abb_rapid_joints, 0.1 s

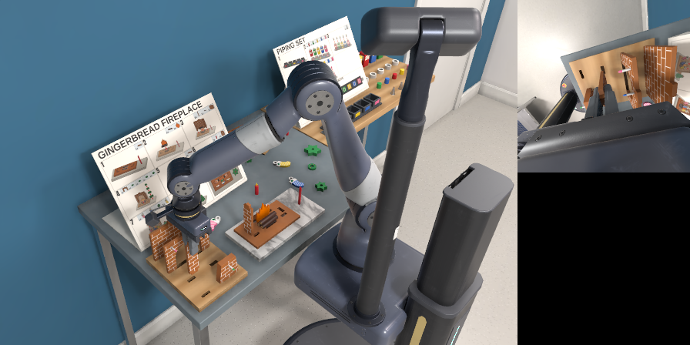R joints -54 32 87 0 60 142, 323 364 127, 0 1 -100, 100 3 0, 7. Torso joints 525. Base. Camera -394 841 1060, 55 -54 -63, -70 -71 0
MoveAbsJ [-53.9,32.4,87.3,0.4,60.0,141.9], vmax, fine, tool0;
g_MoveTo 7.3;
Set_torso [525.2];
Set_base [0.0,0.0,0.0];

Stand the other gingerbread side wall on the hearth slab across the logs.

MoveAbsJ [-51.2,26.7,92.0,0.5,61.1,129.6], vmax, fine, tool0;
g_MoveTo 0.3;
Set_base [-0.1,0.2,0.0];
